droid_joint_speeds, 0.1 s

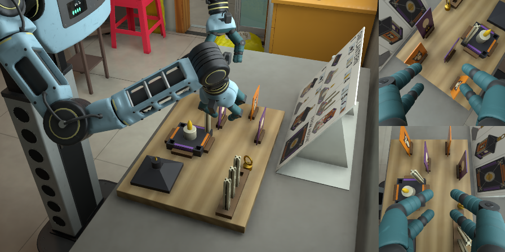R joints 38 17 -32 90 -120 95 -141, 505 -42 204, 1 52 -85, 100 0 1, 25, tips 19 -20 131, 19 21 131, -19 21 131, -19 -21 131. L joints 8 59 -18 126 -112 73 -105, 430 202 198, 28 -41 -87, -82 -57 0, 60, tips 19 38 131, 19 -38 131, -19 -38 131, -19 38 131. Torso joints 757. Base. Camera 736 -826 798, -30 72 -62, 93 36 -3

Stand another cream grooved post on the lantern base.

[0.29, 0.07, 0.08, -0.91, 0.12, -0.10, -0.74, 0.78, 0.000, 0.000, 0.000, 0.000, 0.000, 0.000, 0.000, 0.000, 0.000, 0.000, 0.000, 0.000, -0.01, 0.00, -0.01, -0.01, -0.01, -0.01, -0.01, 0.46, 0.000, 0.000, 0.000, 0.000, 0.000, 0.000, 0.000, 0.000, 0.000, 0.000, 0.000, 0.000, 0.005, 0.000, 0.000, 0.00]
